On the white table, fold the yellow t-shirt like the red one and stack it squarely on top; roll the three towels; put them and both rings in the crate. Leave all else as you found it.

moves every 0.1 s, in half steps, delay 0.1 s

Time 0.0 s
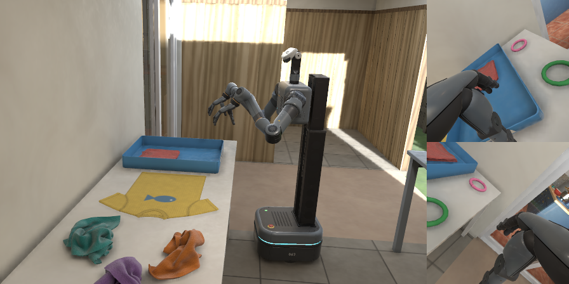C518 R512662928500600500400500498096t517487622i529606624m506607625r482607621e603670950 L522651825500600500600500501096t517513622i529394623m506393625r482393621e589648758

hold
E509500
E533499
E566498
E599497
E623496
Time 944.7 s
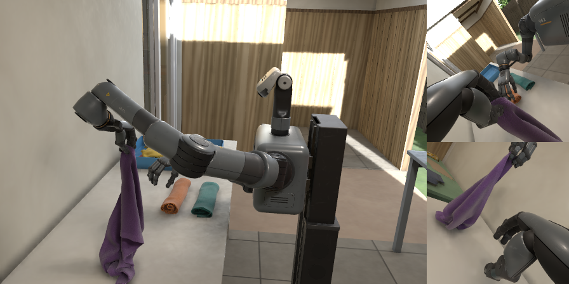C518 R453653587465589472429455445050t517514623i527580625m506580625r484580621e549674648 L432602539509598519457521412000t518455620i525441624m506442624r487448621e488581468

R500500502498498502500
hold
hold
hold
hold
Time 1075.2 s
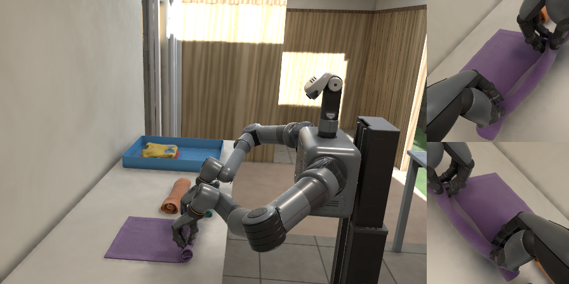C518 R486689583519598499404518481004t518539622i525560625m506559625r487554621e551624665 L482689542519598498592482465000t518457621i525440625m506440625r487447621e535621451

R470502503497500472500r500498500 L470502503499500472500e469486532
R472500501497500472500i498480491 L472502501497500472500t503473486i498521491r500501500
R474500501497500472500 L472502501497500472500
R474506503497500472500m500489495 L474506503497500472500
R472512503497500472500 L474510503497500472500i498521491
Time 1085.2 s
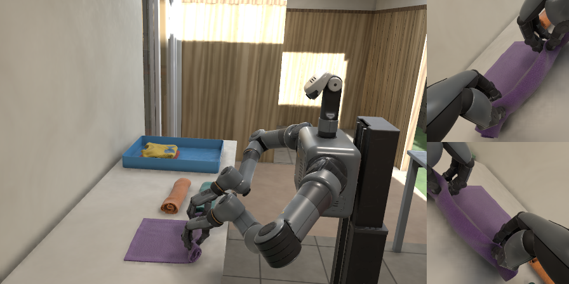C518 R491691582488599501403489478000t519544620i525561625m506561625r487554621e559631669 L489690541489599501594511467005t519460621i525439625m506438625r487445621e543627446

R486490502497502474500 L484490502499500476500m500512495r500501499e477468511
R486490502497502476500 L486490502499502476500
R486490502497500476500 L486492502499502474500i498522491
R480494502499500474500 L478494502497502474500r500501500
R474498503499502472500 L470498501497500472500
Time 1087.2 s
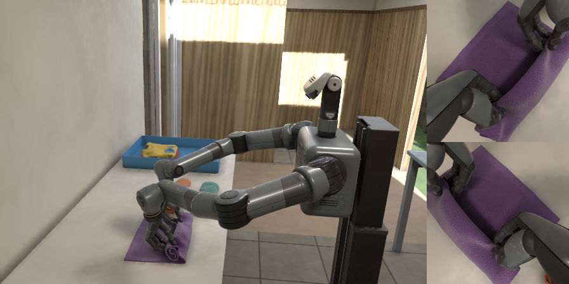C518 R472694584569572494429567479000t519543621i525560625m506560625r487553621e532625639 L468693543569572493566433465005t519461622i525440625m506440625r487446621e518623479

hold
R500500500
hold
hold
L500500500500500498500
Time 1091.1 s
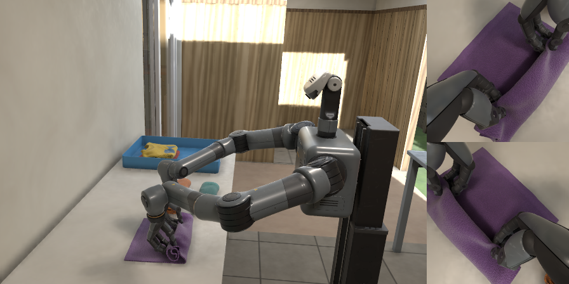C518 R472695584564577495424561478000t519543621i525560625m506560625r487553621e533625642 L469694543564577495571438466005t519461622i525440625m506440625r487446621e519623475

R496496500502500522500t498492502i500499499m500500499r499507500 L496496500502500522500t500487495i499512496m500506497r500499500
R494496503502500522500t498490502i500500499 L496498500502500522500t499498499i500505498m500503498r500495500
R492498503503500524500t498487502i500503499m500504499r499507500 L494496501501500524500t498507501i500498499m500498499r499492500
R494500501503500528500i500503500m500503500r500503500 L494498499501498528500i500499499m500500499
R494500501503500530500t499489500i501506500m500506500r499506500 L494500501503500530500t498511501i501494500m500495500r499491500
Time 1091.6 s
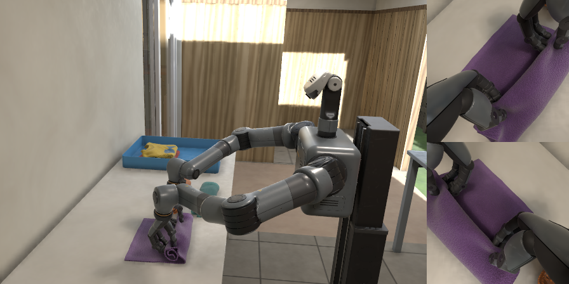C518 R470694584546589497413544479014t517531624i525562624m506562624r486562621e537624649 L467693543545589496583456466012t518466623i525438625m506438625r486441621e522621468

R494498501501500530500t500498500i500503500m500502500r500503500 L494500501503500530500t498506501i500497500m500497500r500496500
R492498501501500530500t501496500i501507500m500507500r499507500 L492500501503500530500t499510500i501493500m500492500r499493500
R492500503503500530500t501497500i501506500m500506500r499507500 L492500501503500530500i501494500m500493500r499493500
R494500501502500520500 L494498503502500518500t501504500m500495500
L498500500501500506500
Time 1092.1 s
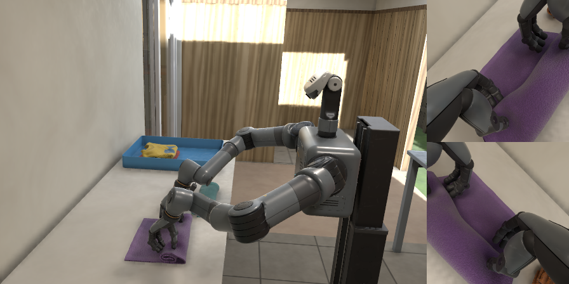C518 R467694584520598499404519480030t517523624i526570624m506570624r485570621e542625656 L464693543520598498592481465033t516478624i526430625m506429625r485430621e526622461

Rm500501500
Lt500499500
hold
hold
R502488500500498502500t500499500i500501500m500501500r500501500 L504488500500498504500t500501500i500499500m500499500r500499500
R502476500501496506500t500498500i500503500m500502500r500502500 L508476499501496506500i500498500m500498500r500498500
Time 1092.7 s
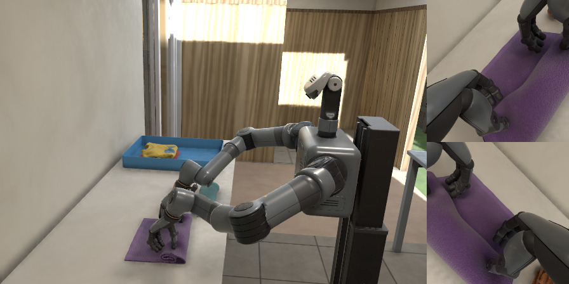C518 R467694584519598499404518480033t517522624i526571624m506571625r485572621e543626656 L463694543519598499592482465034t517478624i526428625m506428625r485428621e527622461

R502470500501494508500 L510470499501494506500t500502500
R502472500501494506500t500497500m500502500r500502500 L510470499499494506500e505482487
R500472498501494506500i500501500m500502500e503482510 L510472499499494508500t500502500i500498500m500498500r500498500
R504474500501496508500t500497500i500502500m500502500r500502500 L512476499501496510500
R522486500500498518500t500495500i500505500m500505500r500504500 L528488495500498516500t500505500i500495500m500495500r500495500
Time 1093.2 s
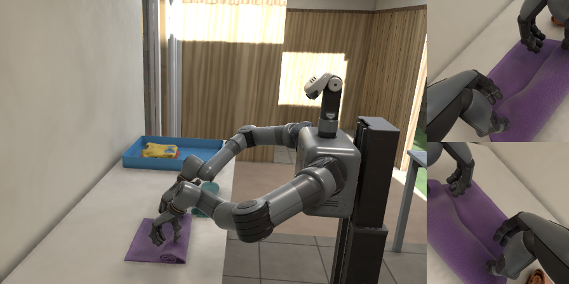C518 R467688584514599500404513476038t517520624i526574624m506574625r485574621e544623659 L465687543513599499594487469037t517480624i526426625m506426625r485426621e528619458

R544498495501498528500t500498500i500502500m500502500r500502500 L546498495499500526500t500502500i500499500m500499500r500499500
R556504496502500534500t500493500i501506500m500507500r499507500 L556500496500500534500t500506500i501495500m500494500r499494500
R556504496502500534500t500498500i500502500m500502500r500502500 L554504498502500534500t500502500i500499500m500499500r500499500
R538512498500500532500t500493500i501507500m500507500r499507500 L538510498501500532500t500507500i501494500m500494500r499494500
R518518498500500532500t500498500i500502500m500501500r500501500 L518516498501500532500t500501500i500499500m500499500r500499500
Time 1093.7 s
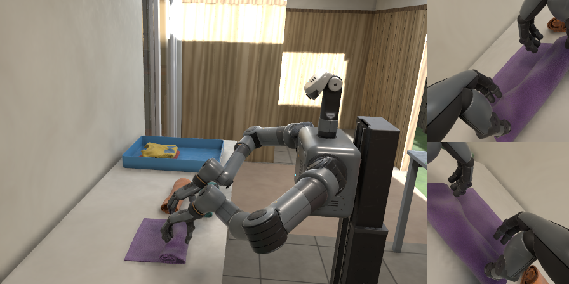C518 R476686583488599501404489474051t517513624i527580624m506581625r484581621e553627666 L476685542488599500595511471048t517485624i526421625m506421625r484420621e536623450

R510522499501500532500t500493500i501506500m500506500r499506500e529538505 L510522499501500532500t500506500i501494500m500494500r499494500
R510522499501500532500t500498500i500502500m500502500r500502500 L510522501500500532500t500502500i500498500m500498500r500498500
R510520501501500532500t500494500i501506500m500506500r499507500 L512520501500500532500t500507500i501493500m500493500r499493500
R510520501501500530500t500498500i500502500m500502500r500502500 L512520501501502530500t500503500i500497500m500498500r500498500e514530502
R508520499500500520500t500498500i500502500m500502500r500502500 L506518499500502520500t500504500i500497500m500497500r500497500
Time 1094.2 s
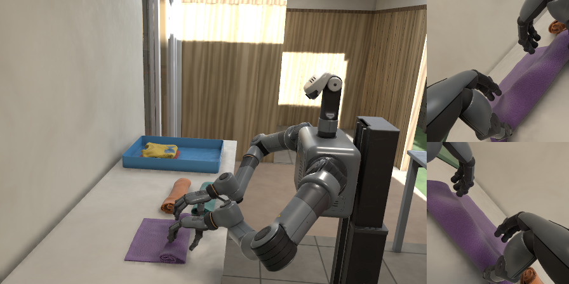C518 R479690583459591501412461474062t517507624i527586624m506586625r484586621e562638668 L478689541459591500587539471059t516491624i527415625m506415625r484415621e542634449

R504522500499500510500i500499500r500498500 L502518500499500510500m500500499r500501500
R500520500t500504500i500497500m500499500 L500520500500500504500t501497500i500502500m500501500
R500518500500500502500t500501500m500498500 L502520500500500502500t500500499i500501500m500502500r500502500
R500512500t500504500i500496500m500495500r500496500 L500512500t500498499i500504499m500504500r500503500
R496510502500500498500t501505500i500496500m500498500r501493500 L496510500500500498500t501497500i500504500m500505500r500505500
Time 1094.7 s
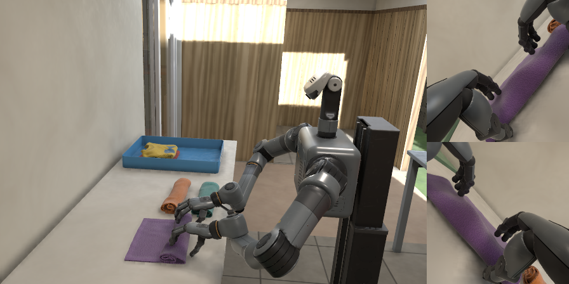C518 R480694582450586501416451474062t516508624i527585624m506587625r484587621e566644667 L479693542450586501582548471062t516492624i527414625m506414625r484414621e544638450

R492512503500500496500t502516499i499490500m500495500 L492512501499500494500t501495500i500505500m500505500r500505500
R490512503499500494500t502520498i499487499m500494499r501494500 L490512499499500494500t501494500m500501500r501506500
R490508501501500494500t502527494i499482497m500489498r501494500 L490512499499500494500t502484498i499509499m500504499r500505500
R492504501501500494500t503529490i498480495m500486497r501492500 L492510499501500494500t502480498i499512499m500506499r500505500
R494504501499500494500t502521492i499484496m500487498r501491500 L492508501501500494500t503473494i499517497m500510498r500505500
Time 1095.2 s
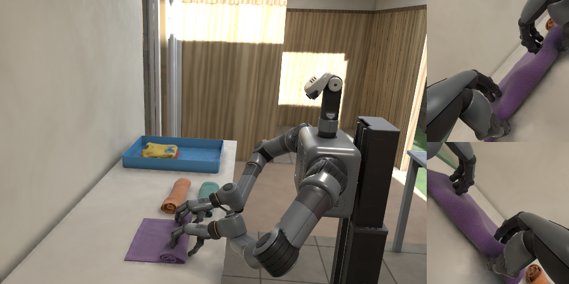C518 R479696583453588501415455474028t518530622i526571623m506578624r485578621e565644666 L478695542453588500584545470046t516482623i526421625m506419624r485422621e543637450

R496504500499500494500t501513496i499488498m500491499r501491500 L494504501t503472491i499518496m500512498r501507500
R496504500500500502500t501511497i499488498m500493500r501493500 L496502500500500502500t502478492i499517496m500512498r501508500
R496504500501500510500t502514495i499485497m500492499r501494499 L498504498499500510500i499513497m500510499r501508500
R498506502500500516500t502517494i499484496m500491498r500495499 L498504498500500516500t501488495i499514496m500509499r501507500
R498506502500500520500t502519493i499483495m500491498r500495500e512516497 L496504498500500520500t502486494i499515495m500508498r501506500
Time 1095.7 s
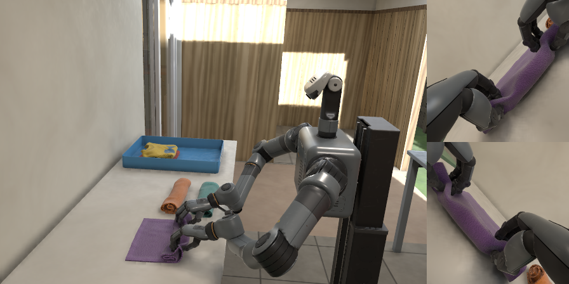C518 R478697583453588501415454474012t518538620i525565624m506568624r486566621e564644666 L477696542453588501584545471005t519456618i525436623m506434623r486432621e543638451

R496506502501500524500t502521491i498481494m500490497r500496500 L496506500501498524500t502485493i499516495m500508498r500505500
R496508502501500526500t502521490i498480493r500496500 L498508500501498526500t502484493i499517495m500508498r500504500
R498508502502500518500t502520491m500489496r500496499 L500506498500500518500t502485493r500503500
Rt502518493i498481494m500490497 Lt502486494i499516495r500503500e496498502
Rt501517494i498482494 Lt501489496i499515495m500507498r500503500
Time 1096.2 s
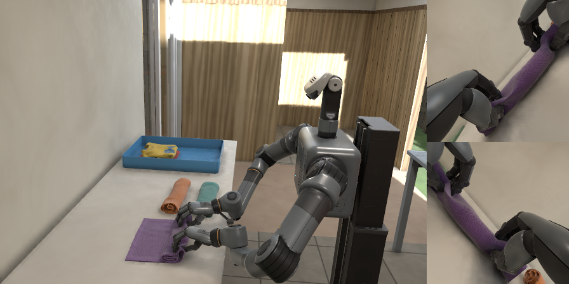C518 R477698583437577501425439474010t519539620i525565625m506566625r486561621e568649664 L476697542436577501574561471003t518456619i525437624m506437623r486439621e545644452

Rt501515495r500497500 Lt501492497i499513496m500506498
Rt501513496i499484495m500491497 L498502500t500494499i499511497m500505499r500502499
Rr500497500
Rt502523490i498478492m500488495 Lt502483493i499517494m500508497r500502500
R498504502500500498500t502524489i498477492 L498502498500500498500t503478489i498519492m500509496
R504500502499500490500 L506500497499500490500i498520492
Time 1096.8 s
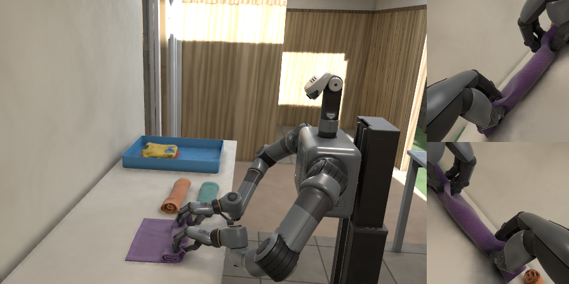C518 R477698583436577501426439473010t519539621i525565625m506565625r486559622e568649664 L476697542436577501573562471003t518458620i525438624m506439624r486442621e544643452

R512496501500502482500t502524489m500488495r500497499 L514496498500500480500
R518496498500502478500t502525488i498476491m500487495 L518496498499500476500t503478489r500501499
R520496498499500476500r500497499 L518494496499500476500m500509496r500502500
R520494498499500474500t503526487r500497499 L518492498499500476500
R520492498499500474500t503527487e485470510 L520492498499500476500m500510497
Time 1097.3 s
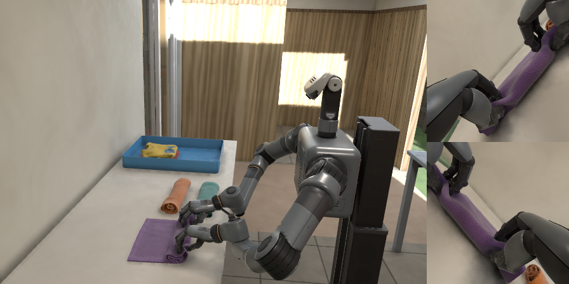C518 R481697582449586501417451474009t518538622i525564625m506564625r486558622e567646666 L480696541449586501582549471002t518457620i525438624m506440624r487443621e545639450

R518488498501500476500m500488495 L518488498499500476500
R518482498499500476500i498477491r500497499 L518482496499500474500
R520480498499500474500m500488495 L518478498499500474500t503477488i498521492
R520478498499500474500i498477491 L518478498499500476500m500509496
R520476498499500476500t503529486m500488495r500498500 L518478498499500476500t503476488r500501499
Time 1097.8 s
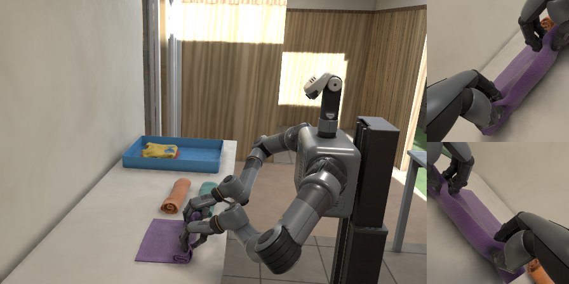C518 R487694582470595500408471475009t518537622i525563625m506563625r487557621e564638669 L486693541470596501591528470002t518458620i525439624m506441624r487445621e544632447

R518478496499502476500i498477491r500498500 L516478498499500474500m500509496e487460495
R506482497499502474500 L506482499499500474500r500501500
R494486501499500474500i498477491m500488495 L492488499497502476500m500509496
R488488501499500476500r500498499 L484490502499502476500t503475487
R486490502499502476500t503531485 L484490502499500474500
